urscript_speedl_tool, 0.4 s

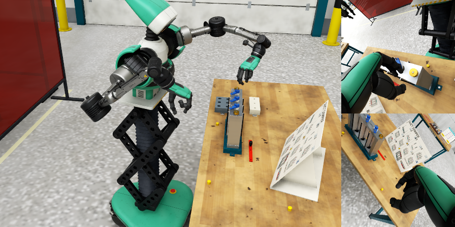R 39 661 1214, -2 100 0, 97 2 25, 14, tips 15 26 124, 15 67 125, 6 44 74, -10 40 66, -21 39 59. L 385 749 1701, -1 100 0, 77 1 64, 25, tips 15 -27 124, 24 -67 125, 6 -67 126, -10 -40 66, -22 -39 59. Base. Camera 1012, 0 49 87, 100 0 0

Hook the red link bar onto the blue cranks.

speedl(in_tool([0.000, 0.000, 0.000, 0.00, 0.00, 0.00]), a=5) # right
rq_move(217) # right
set_thumb([0.000, 0.000, 0.000]) # right
set_index([0.000, 0.000, 0.000]) # right
set_middle([0.000, 0.000, 0.000]) # right
set_ring([0.000, 0.000, 0.000]) # right
set_little([0.000, 0.000, 0.000]) # right
speedl(in_tool([0.000, 0.000, 0.000, 0.00, 0.00, 0.00]), a=5) # left
rq_move(187) # left
set_thumb([0.000, 0.000, 0.000]) # left
set_index([0.000, 0.000, 0.000]) # left
set_middle([0.000, 0.000, 0.000]) # left
set_ring([0.000, 0.000, 0.000]) # left
set_little([0.000, 0.000, 0.000]) # left
set_base([0.120, -0.061, -0.531])
